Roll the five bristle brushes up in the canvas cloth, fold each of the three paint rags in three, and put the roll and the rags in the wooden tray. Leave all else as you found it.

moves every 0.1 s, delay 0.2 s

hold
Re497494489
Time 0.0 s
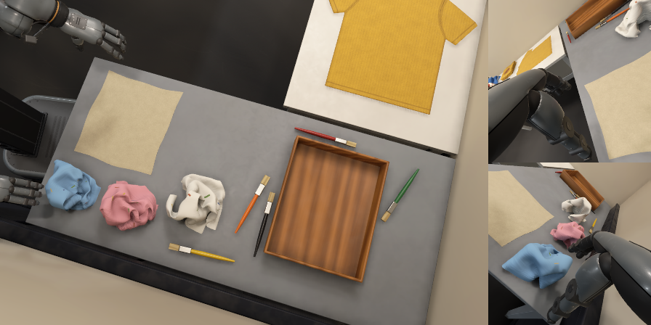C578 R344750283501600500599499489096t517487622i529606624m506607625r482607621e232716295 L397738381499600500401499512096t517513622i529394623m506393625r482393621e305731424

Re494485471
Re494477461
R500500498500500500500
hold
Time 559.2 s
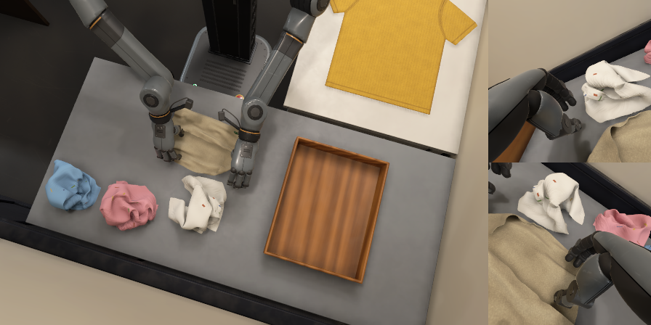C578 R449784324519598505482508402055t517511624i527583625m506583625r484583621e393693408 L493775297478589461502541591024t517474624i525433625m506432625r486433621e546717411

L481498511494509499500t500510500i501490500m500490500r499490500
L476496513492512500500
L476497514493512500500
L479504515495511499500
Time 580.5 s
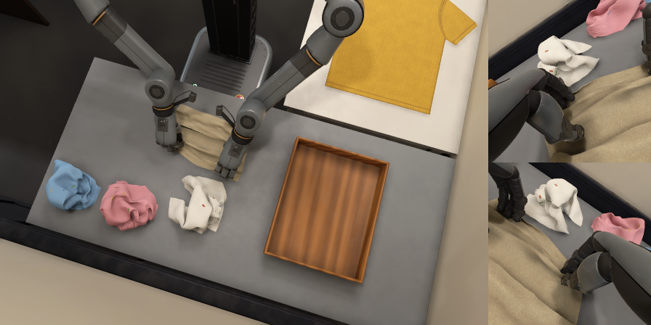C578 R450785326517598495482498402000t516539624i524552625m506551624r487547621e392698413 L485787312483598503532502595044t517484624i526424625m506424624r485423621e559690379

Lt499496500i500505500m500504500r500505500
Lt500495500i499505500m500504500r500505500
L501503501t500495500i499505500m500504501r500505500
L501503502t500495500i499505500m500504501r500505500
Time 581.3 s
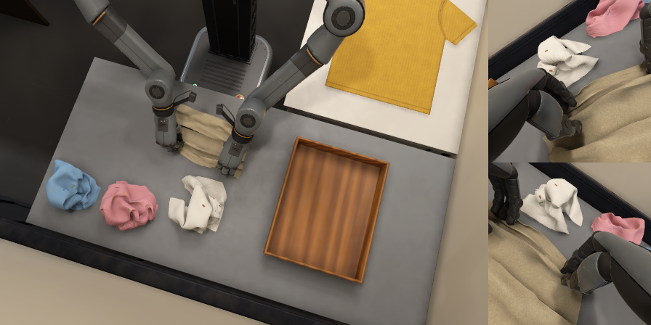C578 R450785326517598495482498402000t516539624i524552625m506551624r487547621e392698413 L485787313483598503532503595024t517475624i525437625m506434624r486435621e560690380

Lt499494499i499506499m500504500r500505500
L501503502t499494499i499506499m500505500r500505500
Lt500494500i499506500m500505500r500505500
L501503502m500504500r500505500
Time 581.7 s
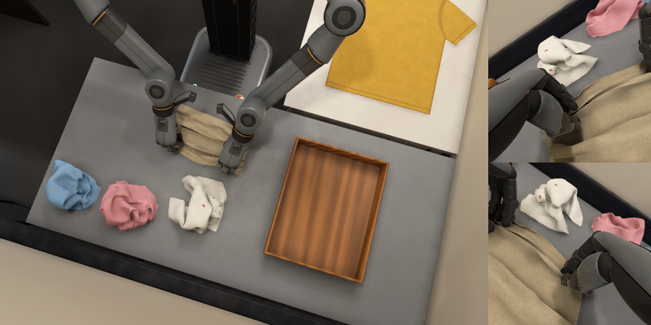C578 R450785326517598495482498402000t516539624i524552625m506551624r487547621e392698413 L485787313483598503532503595010t517469624i524444625m506440624r486441621e560690380

L501503502t500496500i500505499m500504500r500505500
Lt500494500i500505499m500504501r500505500
Lt500494500m500504501r500505500
Lt500493499m500504500r500505500
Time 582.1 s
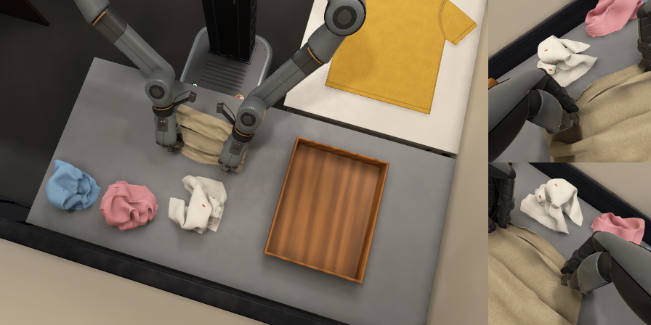C578 R450785326517598495482498402000t516539624i524552625m506551624r487547621e392698413 L486787314483599503532503595001t517464624i524449625m506445624r487446621e561690381

Lt500497499m500505500
Lt501490497i500505498m500501499
Lt502479493i499511496m500503498
Lt503469487i499516493m500506496
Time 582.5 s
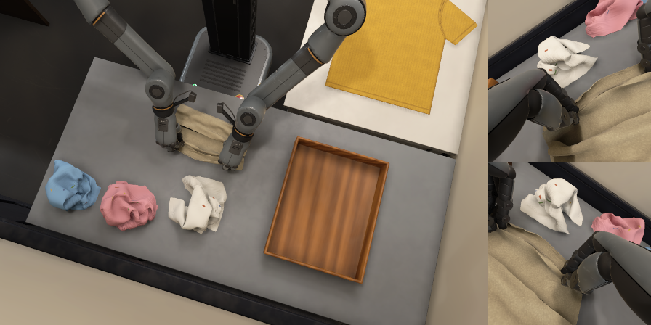C578 R450785326517598495482498402000t516539624i524552625m506551624r487547621e392698413 L485786314483598503532503595000t517464625i524449625m506450625r487452621e561690381

L502503501t504467485i498519491m500507496
hold
hold
R500500501500501500500 L501501501
R500497502e496497498 L501499501501500500500
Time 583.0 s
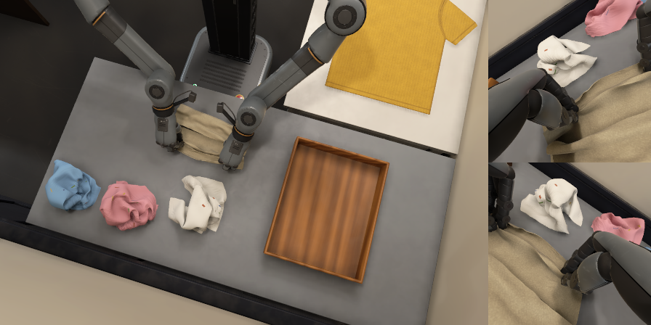C578 R450785326517598495482498402000t516539624i524552625m506551624r487547621e392698413 L486787314483598503532503595000t516461624i524448625m506448624r487452621e561690381

R500493502501502500500 L500495501502500500500
R500490503502503499500 L500491501502500499500t503476490i499516494m500506498e502486491
R500489505503502499500 L500489504503500499500t502483494i499511496m500504499
R501489506504501499500 L501488506504500499500t502484494
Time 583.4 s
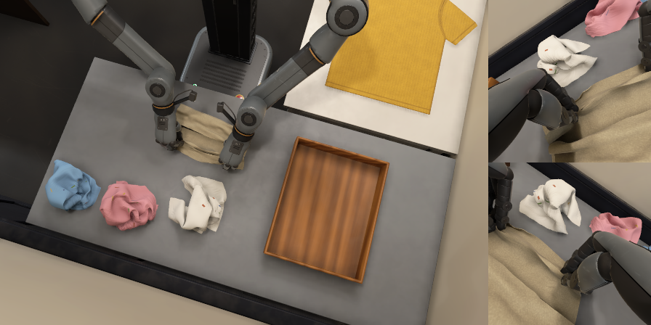C578 R450784327517599495480499402000t516539624i524552625m506551624r487548621e391696412 L486786314483598505532501595000t516461624i524448625m506448624r487452621e562688380

R502490507505500499500 L502490508505500498500
R503491509505500499500 L503491508505500498500
R504492510505500499500 L504492509505500498500
R503494509505500499500 L503494510505500498500
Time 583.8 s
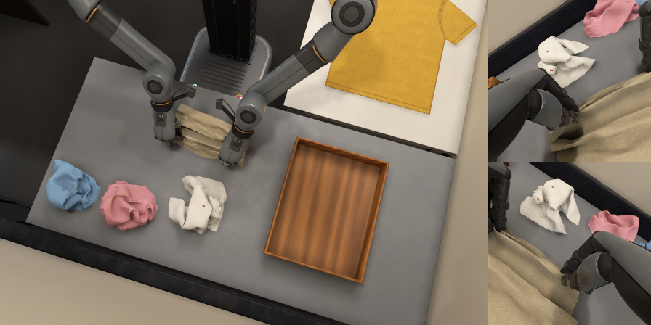C578 R450779330518598502479506402000t516539624i524552625m506551624r487548621e388694412 L486781317485598511532494595000t516461624i524448625m506449625r487452621e563681376

R502495507505500499500 L502496508504500499500
R502497505504500499500 L502497506503500499500
R501499503 L501498503502500499500
hold
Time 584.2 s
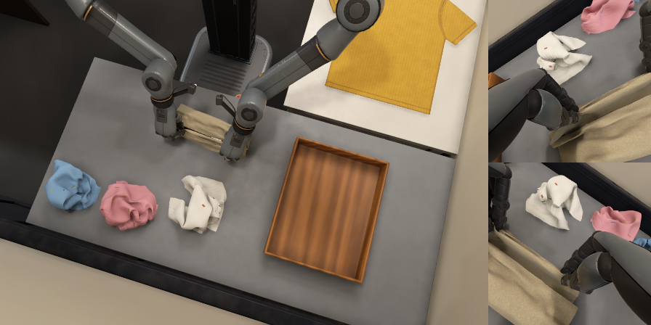C578 R452776334520598509479513403000t516539624i524552625m506551624r487548621e385692411 L488778321487598517531488594000t516461624i524448625m506449625r487452621e565676374

hold
hold
R500499502501500500500 L501500502501500500500
R501499505503500499500 L502499505503500499500
R503498508504500499500 L502498508505500498500
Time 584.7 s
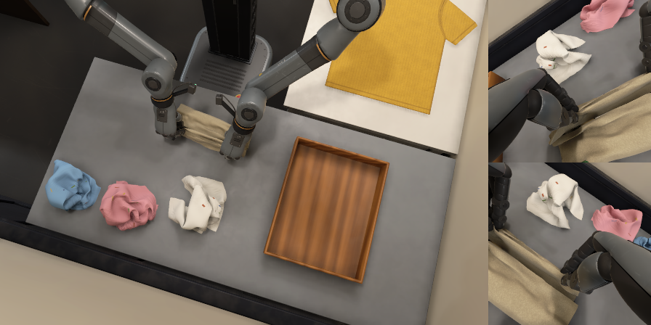C578 R452776335520598510479514403000t516539624i524552625m506551624r487548621e385691411 L488778322488598518531486594000t516461624i524448625m506449625r487452621e565675374

R503498510505500499500 L502498511506500498500
R503499512507500498500e497494497 L504499512506500498500
R504500512507500498500e498494496 L504500512506500498500
R505500512506500499500 L504501512506500498500
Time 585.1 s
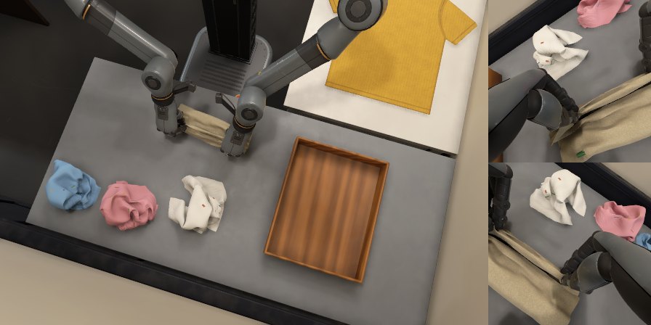C578 R453776338521597515479520404000t516539624i524552625m506551624r487548621e384690411 L489777325490596525531479593000t516461624i524448625m506449625r487452621e565672372

R504501512506500499500 L503501512506500498500
R503503511505500499500 L504502512505500498500
R503503510504500499500 L503503510504500498500
R503503509503500499500 L502503508
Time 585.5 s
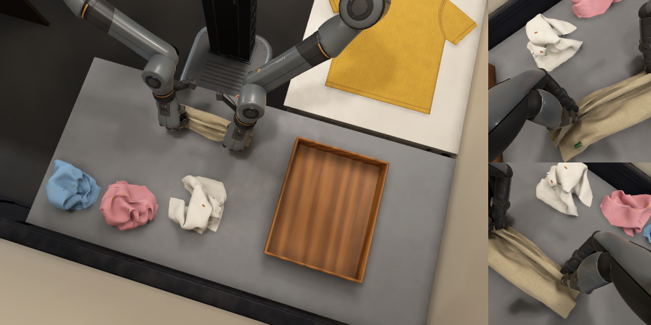C578 R455776344523594525479530407000t516539624i524552625m506551624r487548621e383689410 L491778331492594533530470591000t516461624i524448625m506449625r487452621e565669371

R502502505 L501502505502500500500e499497498
R500501503501500500500 L501501503
hold
hold
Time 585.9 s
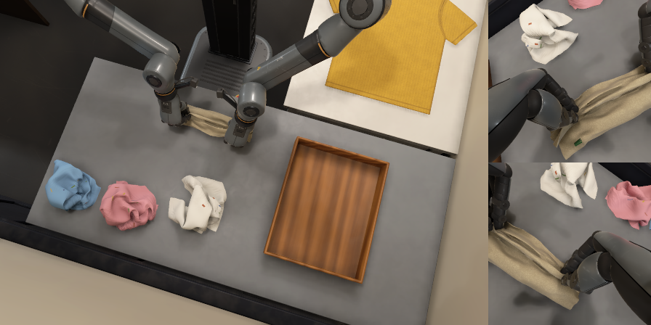C578 R456777347524593529480534408000t516539624i524552625m506551624r487548621e383690411 L491779334494593537530466589000t516461624i524448625m506449625r487452621e565668371

hold
hold
R501499501 L501499502
R501499502 L501499503
R501498504 L502498506
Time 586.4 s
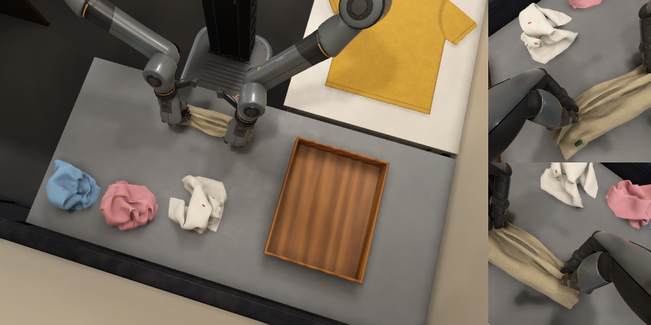C578 R456777348524592529480534408000t516539624i524552625m506551624r487548621e383690411 L492779335494592538530466589000t516461624i524448625m506449625r487452621e565668371

R502497506501500500500 L502498509501500499500
R502497508 L502498509
R502498508501500500500 L503498509501500500500
R502500508 L503499509501500500500
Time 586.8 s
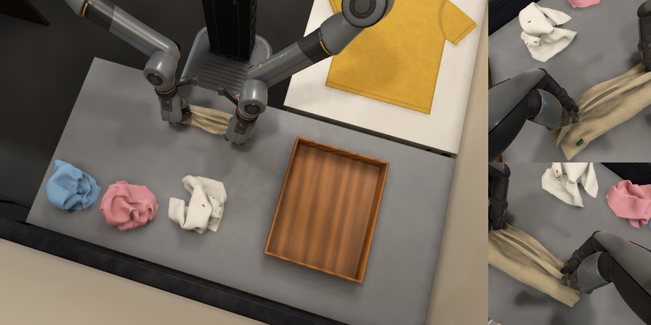C578 R456776350524592530480535409000t516539624i524552625m506551624r487548621e383690411 L492778337494592538530465589000t516461624i524448625m506449625r487452621e566667371

R503500507501500499500 L503500509501500499500
R503501508 L502500509
R502500508501500500500 L502500509501500500500
R502500506 L502500507
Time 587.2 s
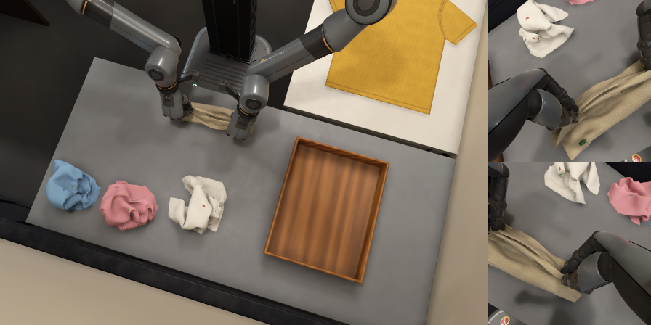C578 R457776353525592531480536409000t516539624i524552625m506551624r487548621e381690412 L494778341495592539529464588000t516461624i524448625m506449625r487452621e568667373

R501500504501500500500 L502501505501500500500
hold
L500500501
hold
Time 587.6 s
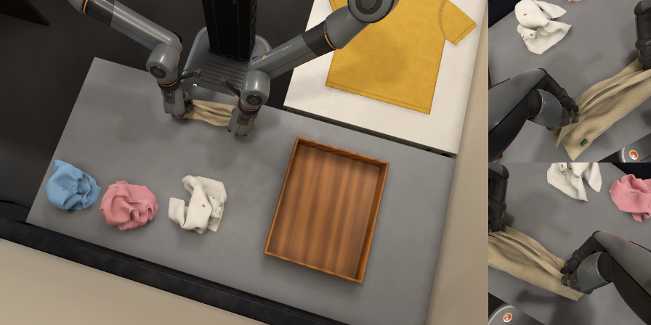C578 R458776356525591532480537409000t516539624i524552625m506551624r487548621e381691413 L494778344495591540529463588000t516461624i524448625m506449625r487452621e569667374

R500500500
hold
hold
hold
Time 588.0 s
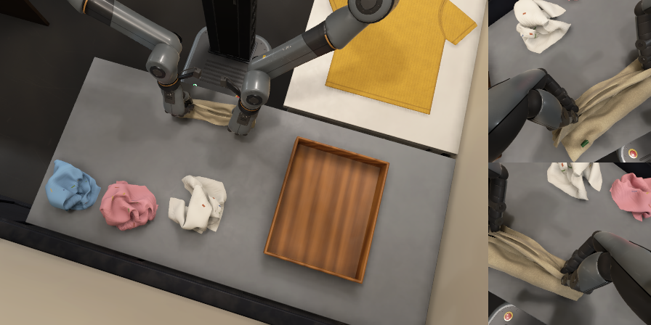C578 R458776356525591532480537410000t516539624i524552625m506551624r487548621e381691413 L494778344495591541529462588000t516461624i524448625m506449625r487452621e569667374

R500501501 L500501501499500500500
R501503502499500500500 L501503502
R501504503498500500500e500500500 L501504504499500501500
R501505504498500500500 L501505505498500501500
R501505503498500501500 L501505505
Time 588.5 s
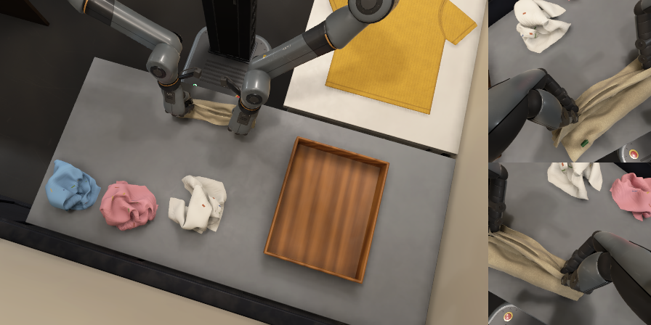C578 R458777356525592532480537409000t516539624i524552625m506551624r487548621e381691414 L495778345495592540529463588000t516461624i524448625m506449625r487452621e569667374

R500504502 L501503503498500500500
R500502501
hold
L500500500
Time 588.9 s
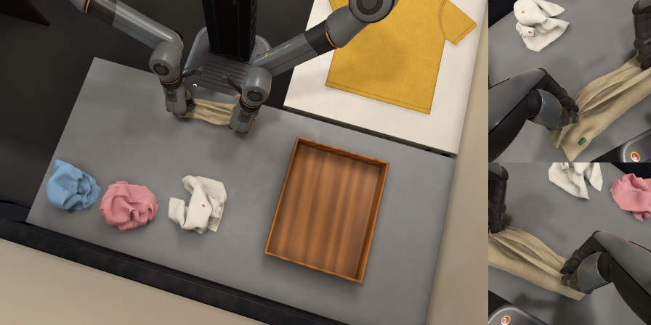C578 R458779357524593529479534408000t516539624i524552625m506551624r487548621e381692414 L495780346494593537530466589000t516461624i524448625m506449625r487452621e570669376

hold
Rm500492496 Li499510496m500503498
Rt503515494i500495498m500503500r499510502 Lt501496498i500499500m500493500r499490502
Rt501487500i502519501m500518501r498526503 Lt500518501i502478502m500475502r498475503
R500500500499500500500t501467500i503533500m500536501r497536501 Lt500534500i503469501m500466501r497466501
Rt501460500i503535499r497534498 Lt500534500i503469499m500474500r497469498
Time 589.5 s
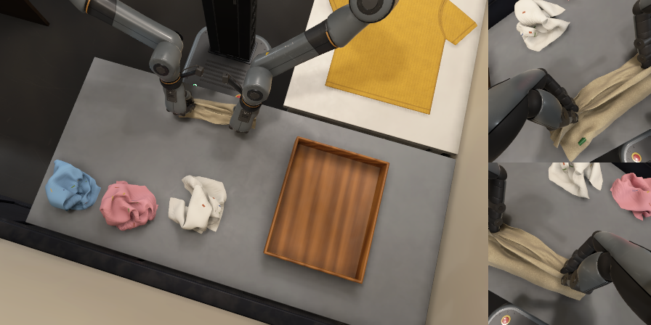C578 R458779357524592529479534408000t516539624i524552625m506552624r487550621e381692414 L495780346494593537530466589000t516461624i524447626m506447624r487450622e571669376

Rt500474499r498523496 L500499500499500501500i502480497m500483498
R500499500499500500500t500490499m500508499r499509498 Lr499491498
R500498501m500505499r500503499 L500499501499500500500
R500498501498500501500 L500499501498500500500m500499500
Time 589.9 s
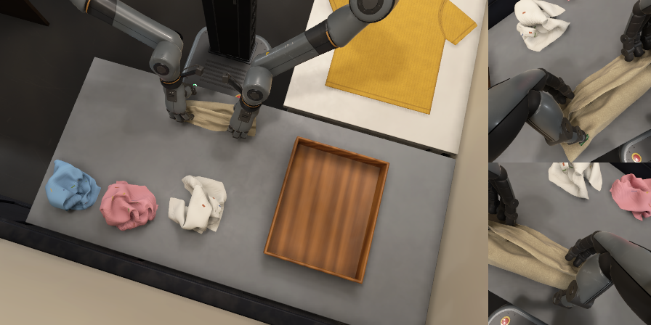C578 R459779357524593529479534408065t517505624i527587625m506586625r484589621e381692414 L495780346494593536530467589063t516493624i527414626m506414625r484413622e571669377

R500497500497500501500m500501500r500499500 L500497501497500501500
R500496501496499501500r500499501 L500495500496500502500
R500495501495499501500 L500495501496500502500
R500495501495500501500 L500495502496500502500
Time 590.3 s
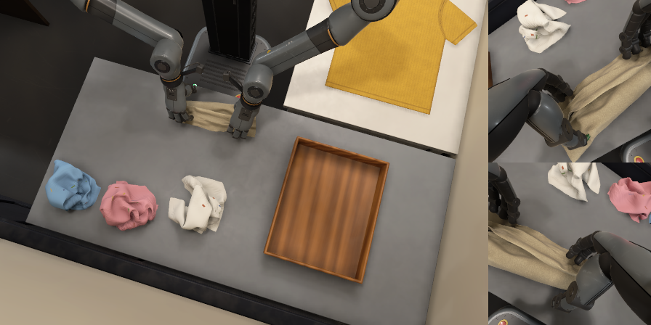C578 R458778357523594526479530407071t517503623i528590625m506591624r483591620e381692415 L495780346493594534530470590070t516496624i528410624m506410625r484410621e572670378

R500495501496500501500 L500495501495500502500
R500495501496500501500 L500496501495500501500
R500496500495500501500 L500496501496500501500
R500496500495500501500 L501496502496500502500
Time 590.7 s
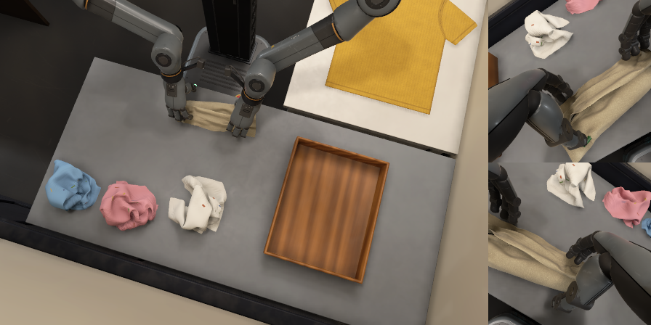C578 R458776357522596519479524405070t517503623i528590625m506590625r484591621e379692416 L495777346490596527531477592070t516497624i528410624m506410625r484410621e575670381

R500496500496500501500 L501496503496500502500
R500496500496500501500 L501496502496500501500
R500497500496500501500 L501496502496500501500
R500497500496500501500 L500497502496500501500
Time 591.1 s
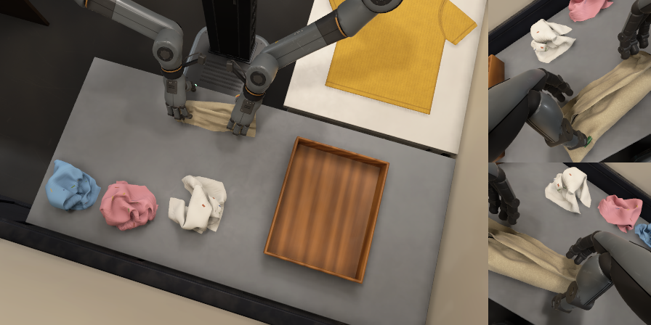C578 R458774357520597512479517404070t517503623i528590625m506590625r484591621e379693418 L495776347488597521531484594070t516497624i528410624m506410625r484410621e578671384

R500496500496500501500 L500497502496500502500
R500496500496500500500 L500497502497500502500e503499504
R500497500497500500500 L501497502497500501500e502498502
L501498501
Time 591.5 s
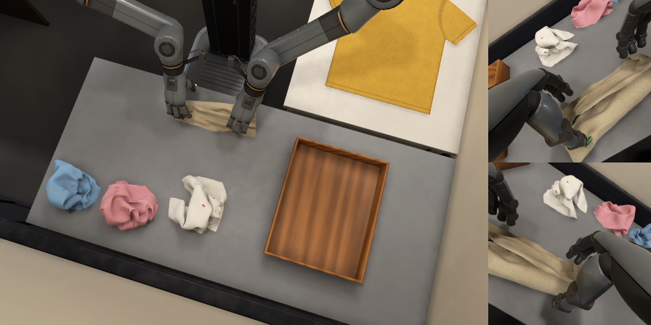C578 R458772357519598506479510403070t517503623i528590625m506590625r484591621e378694419 L495774348487598515532490594070t516497624i528410624m506410625r484410621e579672387

R500500500499500500500 L500499501
hold
R500500500
hold
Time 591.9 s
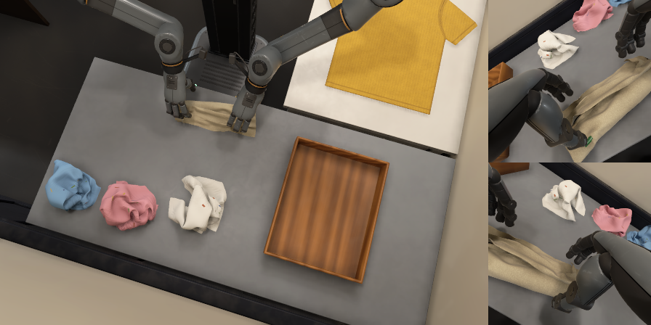C578 R458772356519598503479507403070t517503623i528590625m506590625r484591621e378694420 L496773348486598512532493595070t516496624i528410624m506410625r484410621e580671388

Rt500497500i500502500m500503500r500502500 Lt500503500i500497500m500497500r500497500
R500500500499500501500t500492500i501508500m500508500r499508500 L499500501498499501500t500509500i501492500m500492500r499491500
R499500499497500501500t500487499i501512500m500513500r499513500 L499501501497499501500t501513499i501487500m500486500r499487500
R499501499495500500500t500487498i501512499m500514500r499514500 L498502503496499502500t501513498i501488499m500486500r499487500
R498502499494500500500i501507499r499508500 L497502504494498503500
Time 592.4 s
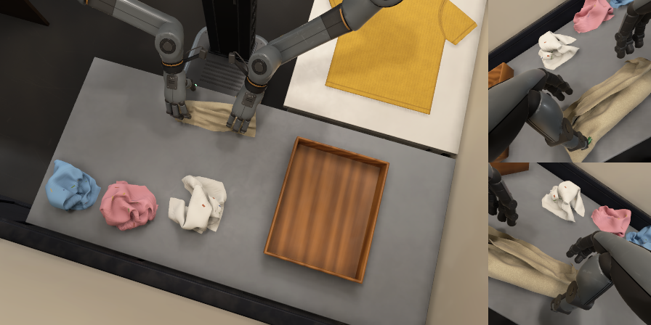C578 R458772356518598502479506402081t517498624i528596625m506596625r483596621e378694420 L495773348485598510531495595082t516503624i528404625m506404625r483404621e580672388

R498502499493500501500i500503499e500502503 L496502504493497503500i500498499r500496500
R498502499493500501500r500501500 L496502504494497502500
R498502498493500501500 L497502503494498502500
R498503499493500501500 L497502503493498503500
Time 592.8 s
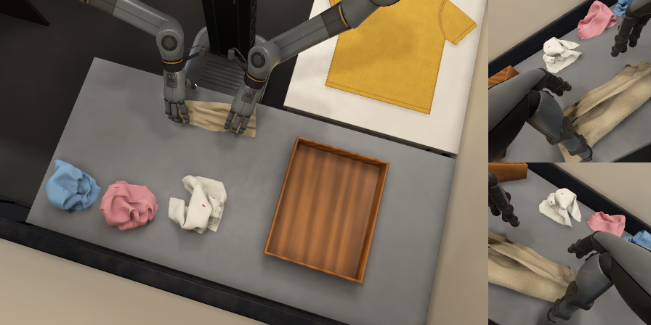C578 R457772355517598492479496402096t517487622i529605624m506607625r482606621e378696422 L494774349481598501527504596096t517513622i529397624m506393625r482393621e581676392

R499502499493500501500 L497502504493497503500
R499502499493500500500 L497502504494497503500
R499504499494500500500 L496504504494498503500
R498507499495499501500 L497506503495499502500
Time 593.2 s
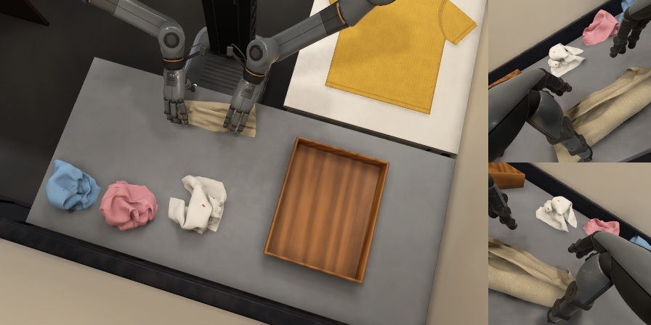C578 R457773354516597482478485403096t517487622i529605624m506607625r482607621e378698424 L492775350478597491523515596096t517513622i529398625m506393625r482393621e581681396

R499510500 L498510501497499501500
R500513500499500500500 L500513500
R500513500 L500514501
R500512500e504503499 L500513500
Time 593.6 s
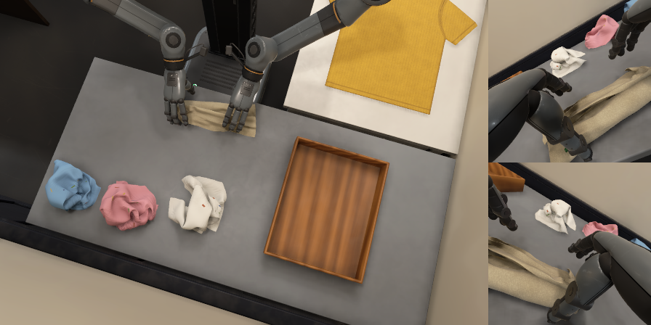C578 R456777354516596476479480404096t517487622i529605624m506607625r482607621e379700426 L491778351476596484521521595096t517513622i529398625m506393625r482393621e580686399

R499510499 L499510498
R499507497 L499507496
R498505496 L498504493
R498502494 L497501489e495501493
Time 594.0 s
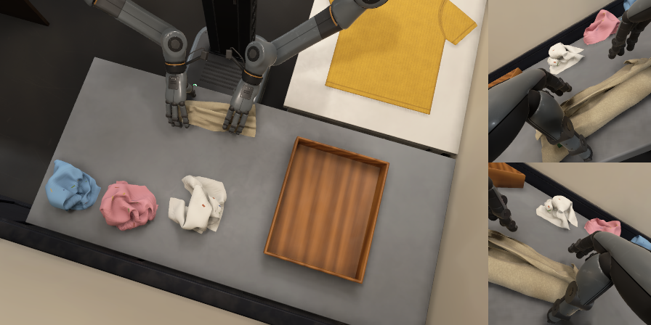C578 R456782353516596476479479404096t517487622i529605624m506607625r482607621e381701426 L491783350476596484521521595096t517513622i529398625m506393625r482393621e578690400

R498500493 L496500488e495500492
R498499493 L496500488e495501494
R498500492 L496500487e496501495
R498500492 L496499487e495501494
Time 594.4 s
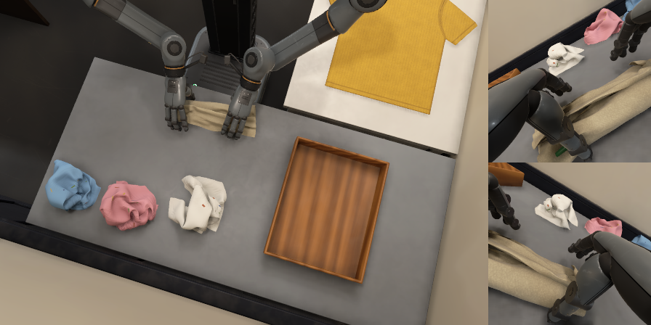C578 R455783351516596476479479404096t517487622i529605624m506607625r482607621e382702425 L490784346476596484521521595096t517513622i529398625m506393625r482393621e576690398

R497499492 L496500487
R496499491 L496500486
R496500489 L496499486
R496500488 L496500486
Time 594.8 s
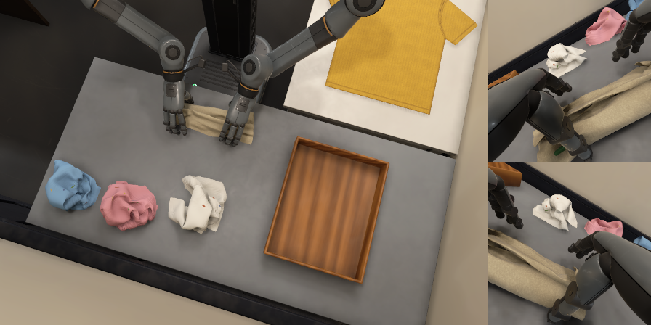C578 R454782347516596476479479404096t517487622i529605624m506607625r482607621e383701424 L488784340476596485521521596096t517513622i529398625m506393625r482393621e574691395

R497500488 L495500485
R497500488 L495499485
R496499488e502497493 L496499485
R495499488e502496493 L496499485
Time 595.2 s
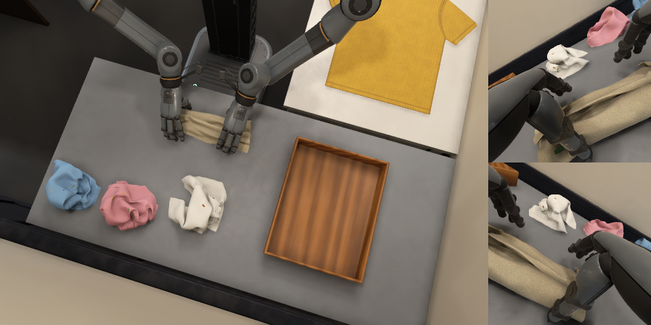C578 R453783342516596476479479404096t517487622i529605624m506607625r482607621e384700422 L486784334476596485521521595096t517513622i529398625m506393625r482393621e571692393

R496500489e503498495 L496500486
R497500489e503499495 L496500487
R497500491e502499496 L496499489
R498500494 L498500493
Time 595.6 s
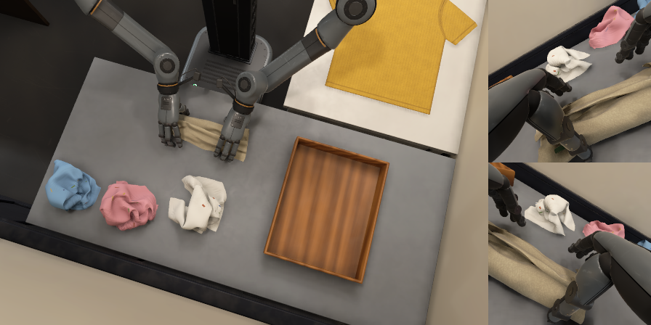C578 R451783337516596476479479404096t517487622i529605624m506607625r482607621e385699420 L485784327476596485521521596096t517513622i529398625m506393625r482393621e568693390

R499500497 L499500497
hold
hold
L500500500
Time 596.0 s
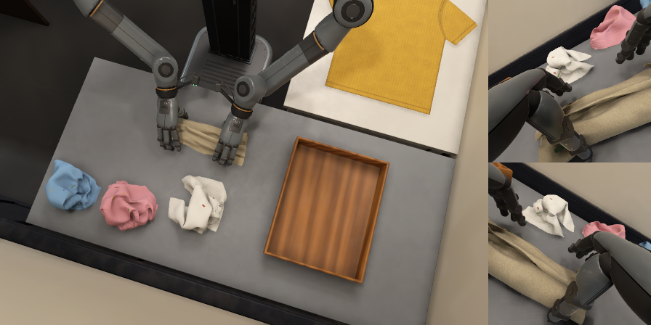C578 R450783334516596476479479404096t517487622i529605624m506607625r482607621e386699419 L484784325476596485521521596096t517513622i529398625m506393625r482393621e567693389

hold
hold
hold
hold
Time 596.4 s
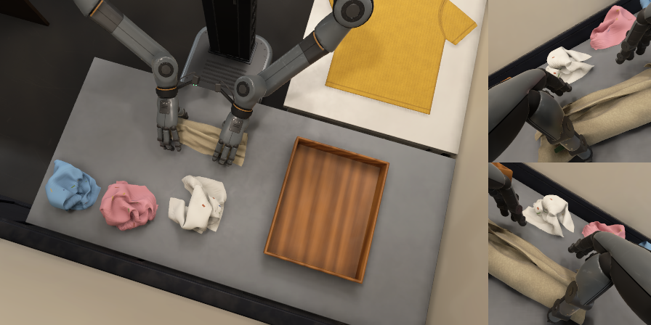C578 R450783334516596476479479404096t517487622i529605624m506607625r482607621e386699419 L484784325476596485521521595096t517513622i529398625m506393625r482393621e567693389

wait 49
R501498499502501500500t500509502i500496501m500496500r500496500 L501498499502500499500t500496501i500502500m500504500r500504500
R501496499506501500500i500495501m500495500r500495500 L502496497505501497500t500495502i500503500m500505500r500505500
R502494498510501500500i500496501 L503494495509502495500i500503499e498479479
R502493497513502501500i500498500m500496500r500496500 L504494494512503493500t500493501m500504500r500504500
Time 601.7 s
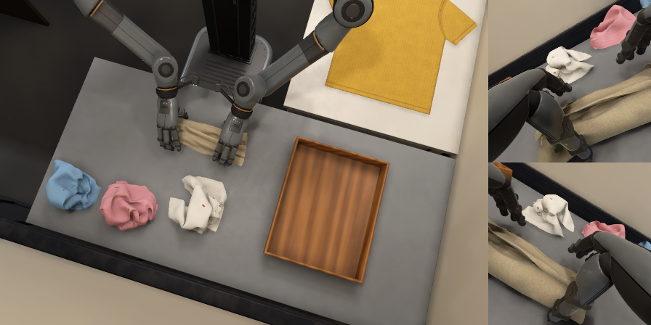C578 R451782334516596477479480404096t517488622i529604624m506607625r482606621e386699418 L484784325476596486521520596096t517512622i528400625m506394625r482394621e567693388

R503492497515502501500i500501499m500496500r500496500 L504493492513503492500t500495501m500504500r500504500
R502493496516502500500t500501500i500502498m500496500r500496500 L504493493513503492500i500499499m500504499r500504500
R501494495516501499500m500497500r500497500 L504494493514502493500m500503500
R501496494516501498500m500498500e509484481 L504497492515501494500
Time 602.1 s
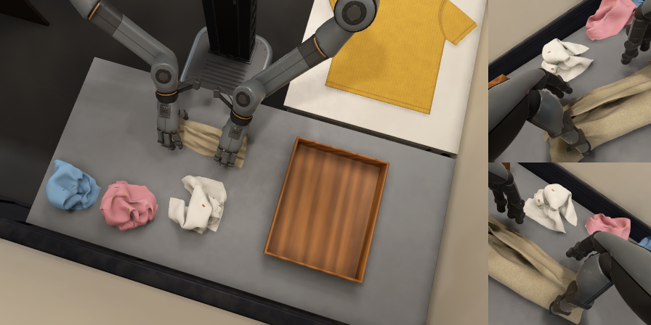C578 R451780334515599492477495403086t517496623i528595627m506601625r483601621e386694413 L485782323483599500526505597089t517507623i528404625m506399625r483399621e565682378

R501498492516501497500t500503501i500503500e511484482 L503498491516500494500
R501499491516500496500t499500500i500499500 L502499491516500494500
R500500492515500496500t500499500i500498500 L502500491515499495500t499501500i500502501m500501500
R500502494513500496500 L502502493514499496500t499495501i500505501m500503500e471483483
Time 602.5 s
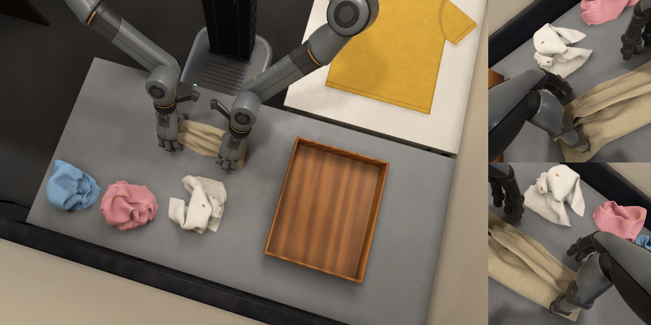C578 R452778333517597515476519405084t517497624i528597625m506598625r483597621e390687405 L487780320493597521528482594085t517504624i528403624m506402625r483402621e558670367

R501504497510500497500t500499500 L501503497511500497500t499500500i500501500m500500499
R501505500507501498500 L500504499507500497500t500495501i500503500m500501500
R501504504504501499500 L501505504504500498500t500489501i500505501m500503500
R501502507502500500500 L502502506502500499500t500501499i500497500m500499501
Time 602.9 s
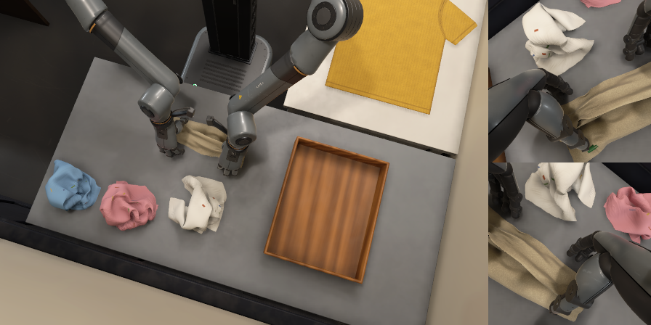C578 R453779330522591536478540411084t517496624i528596625m506598625r483597621e397685400 L488780317499591542526460588081t517502625i528406625m506404625r483402621e546664360

R502501508 L503501509t500505498m500498500
R503500509501500500500 L503501511501500500500
R503500509 L503501511
R502500508 L503501510
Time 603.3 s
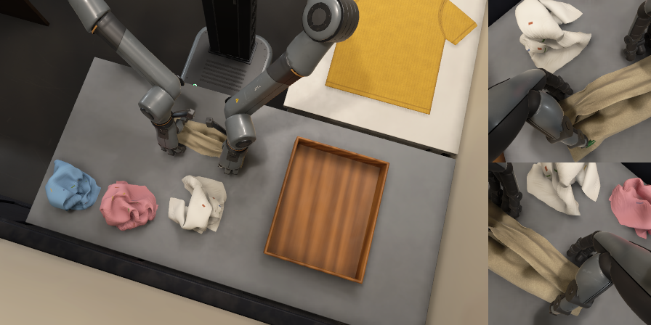C578 R453780333523588541478546414084t517496624i528596625m506598625r483597621e398686401 L489781320501589547525455585079t517500624i528405625m506404625r483402621e545664360

R502499508 L503500510501499500500
R502497508 L503498509
R502495506 L502496507501500500500
R502494504 L501494505
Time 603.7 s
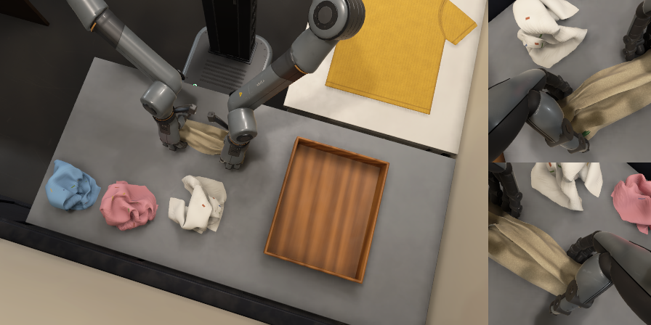C578 R454780336523588541478546414084t517496624i528596625m506597625r483597621e396686402 L490781324501588547525454585084t517504623i528403625m506403624r483402621e548663360

R501494503e496494498 L501494503
R500496502501500500500 L501495501
hold
R500499500
